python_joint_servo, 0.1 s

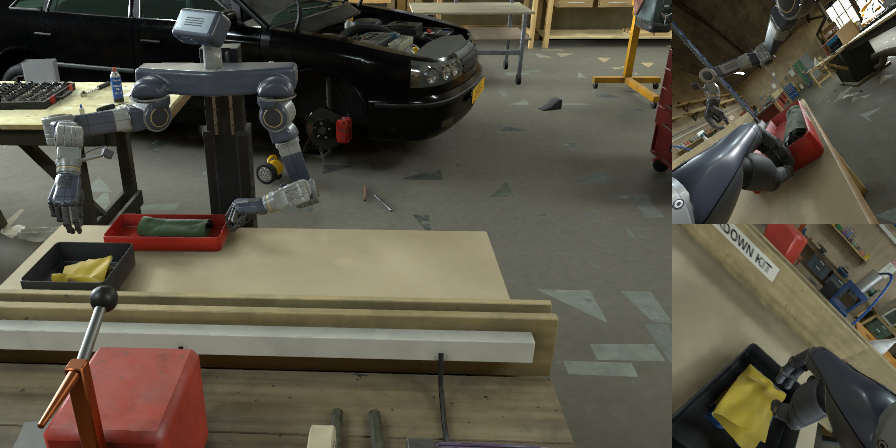R joints 47 92 -79 71 76 -68 21, 640 -277 999, -3 0 -100, 100 9 -3, 23, tips 15 28 124, 24 66 125, 6 65 126, -10 41 66, -21 40 59. L joints 79 17 -74 105 86 -96 -72, 346 83 854, 1 -52 -86, -2 86 -52, 0, tips 16 -43 124, 24 -53 125, 6 -50 125, -10 -41 60, -22 -40 55. Torso joints 527. Base. Camera 2216 448 1744, -90 -2 -43, -2 100 -1
right.servo_j([0.812, 1.605, -1.383, 1.239, 1.332, -1.180, 0.359])
right.gripper.move(0.023)
right.move_thumb(0.015, 0.028, 0.124)
right.move_index(0.024, 0.066, 0.125)
right.move_middle(0.006, 0.065, 0.126)
right.move_ring(-0.010, 0.041, 0.066)
right.move_little(-0.021, 0.040, 0.059)
left.servo_j([1.373, 0.291, -1.286, 1.833, 1.496, -1.674, -1.255])
left.gripper.move(0.000)
left.move_thumb(0.016, -0.043, 0.124)
left.move_index(0.024, -0.053, 0.125)
left.move_middle(0.006, -0.050, 0.125)
left.move_ring(-0.010, -0.041, 0.060)
left.move_little(-0.022, -0.040, 0.055)
torso.move(0.527)
base.move(0.000, 0.000, 0.000)

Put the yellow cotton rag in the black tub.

right.move_thumb(0.015, 0.027, 0.124)
right.move_ring(-0.010, 0.041, 0.065)
left.servo_j([1.362, 0.285, -1.291, 1.836, 1.486, -1.662, -1.250])
left.move_thumb(0.016, -0.047, 0.123)
left.move_index(0.023, -0.051, 0.125)
left.move_middle(0.006, -0.049, 0.124)
left.move_little(-0.020, -0.040, 0.054)
